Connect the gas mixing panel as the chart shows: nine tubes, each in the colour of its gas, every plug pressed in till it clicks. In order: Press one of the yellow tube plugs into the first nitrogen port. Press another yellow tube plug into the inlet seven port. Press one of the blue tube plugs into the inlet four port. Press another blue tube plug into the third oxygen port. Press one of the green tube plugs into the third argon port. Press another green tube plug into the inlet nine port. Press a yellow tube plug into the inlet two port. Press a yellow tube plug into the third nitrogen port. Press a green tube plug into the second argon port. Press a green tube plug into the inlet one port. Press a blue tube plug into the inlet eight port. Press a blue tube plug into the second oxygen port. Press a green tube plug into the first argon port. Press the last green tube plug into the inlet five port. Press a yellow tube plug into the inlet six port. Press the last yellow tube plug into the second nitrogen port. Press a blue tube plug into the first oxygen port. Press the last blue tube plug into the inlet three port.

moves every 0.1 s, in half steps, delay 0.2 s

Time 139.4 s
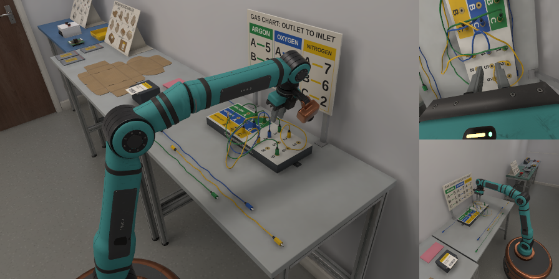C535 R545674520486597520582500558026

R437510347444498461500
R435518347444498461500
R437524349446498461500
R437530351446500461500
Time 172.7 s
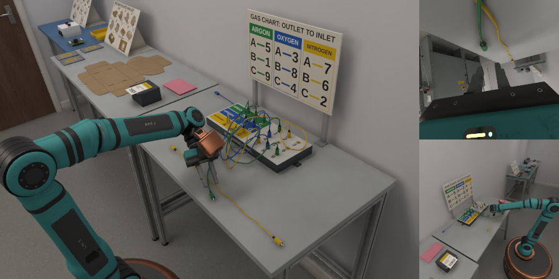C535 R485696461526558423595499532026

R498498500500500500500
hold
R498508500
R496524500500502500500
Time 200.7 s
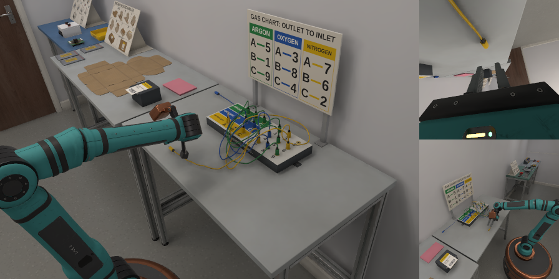C535 R444694532456560567417500445026

hold
hold
hold
hold
hold
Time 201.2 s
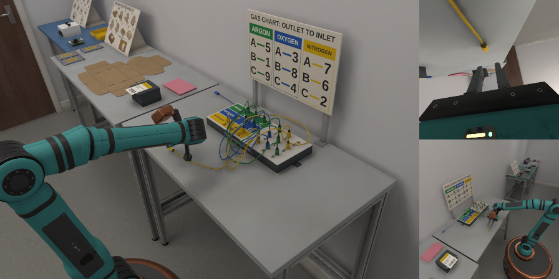C535 R443696532451557566420500441026

R500500498
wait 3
R500516500500498500500
R500534500
R500548500
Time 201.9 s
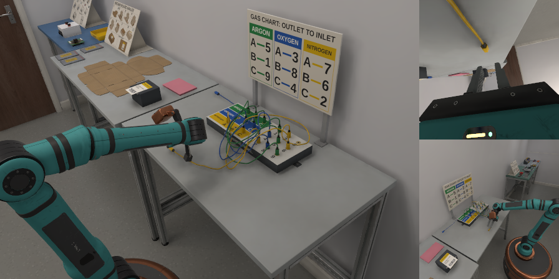C535 R444696532451557566419500441026

R500550500
R498542498
R498532498
R498518498
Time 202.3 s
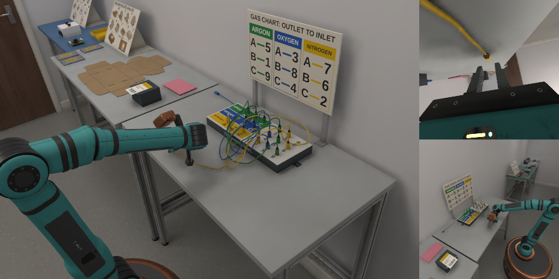C535 R444703533451557566420500440026

hold
hold
R500498500500500500474
hold
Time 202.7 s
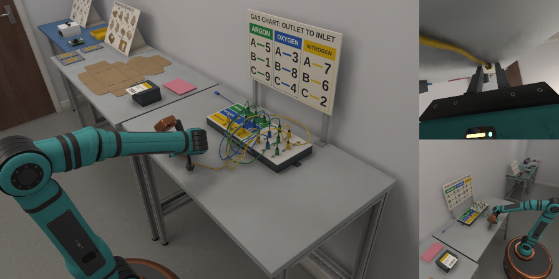C535 R444707532451557566420500440026

hold
R498498498
hold
hold
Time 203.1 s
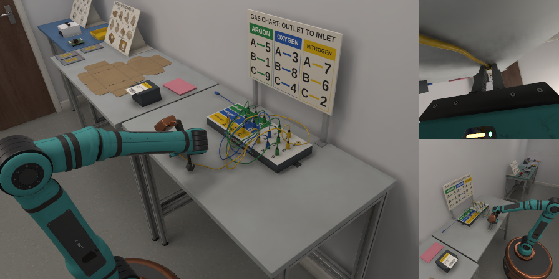C535 R444707533451557566420500440013

hold
R498470498496498496500
R500440500494496494500
R506410502489494491500
R516400505483490487500
R539402514475486477500
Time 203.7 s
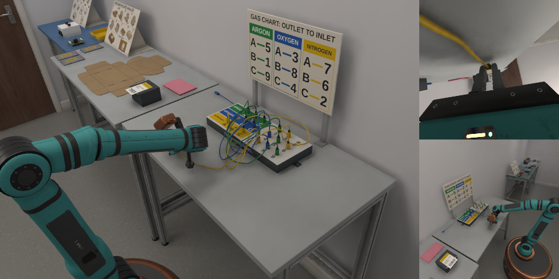C535 R444704533451559564421500439013

R563412522466480470500
R584426529460478462500
R596436533458476458500
R598444534459474456500
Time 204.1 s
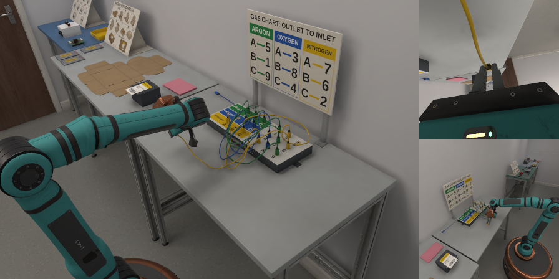C535 R449688534454572552425500434013

R600448534461474454500
R600456534463474452500
R600464534465476450500
R600472534465476448500
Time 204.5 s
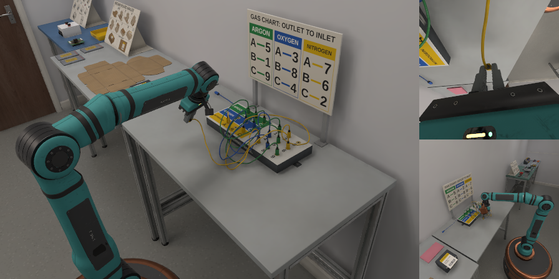C535 R466678540468591527436500423013

R600480534467474448500
R602490532469474448500
R602498532471474446500
R602502532475474443500
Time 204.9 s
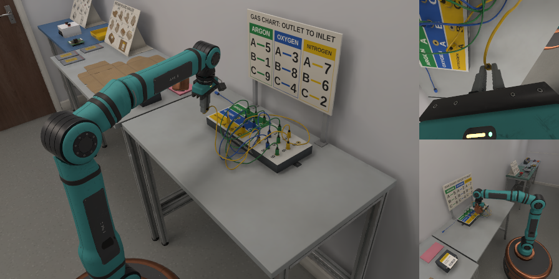C535 R483673546493600504448500415013

R600508532477474443500
R592528529479474443500
R580552526481476447500
R553574515486480457500
